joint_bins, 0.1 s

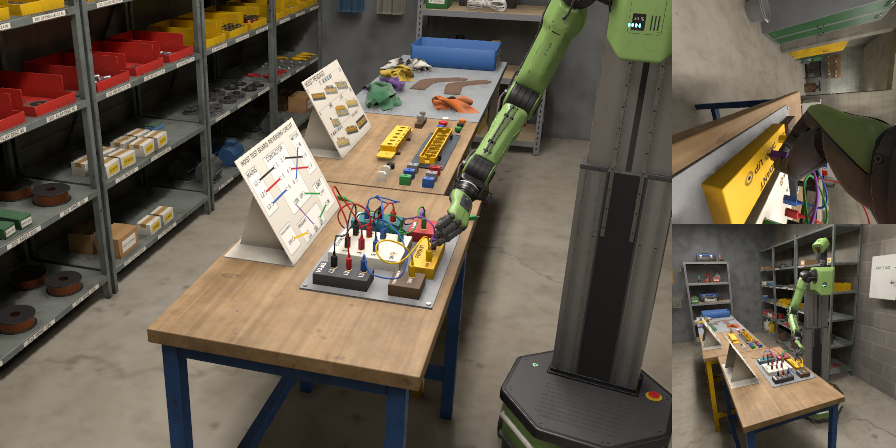R joints -10 21 76 -12 -32, 448 -379 866, 38 -59 -71, 85 52 2, 0, tips 16 37 124, 16 59 125, 6 45 62, -10 43 56. Torso joints 922. Base. Camera 2150 202 1676, -82 -41 -40, -46 89 1

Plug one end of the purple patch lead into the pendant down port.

128 128 128 127 127 0 128 128 128 128 128 128 128 128 128 128 128 128 128 128 128 128
